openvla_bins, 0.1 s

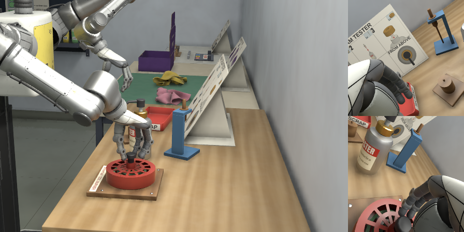R -121 106 1322, -3 96 29, 75 -17 64, 32, tips 15 26 134, 26 71 134, 8 78 136, -11 70 132. L -214 -106 1744, -3 96 29, -100 -4 3, 33, tips 15 -26 134, 25 -75 135, 6 -75 135, -11 -76 132. Base. Camera 577, 3 -96 -29

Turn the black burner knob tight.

128 126 128 128 128 128 107 128 129 128 127 127 128 128 127 128 128 130 128 128 128 128 128 128 128 82 128 128 128 128 128 128 128 128 128 128 128 128 128 128 128
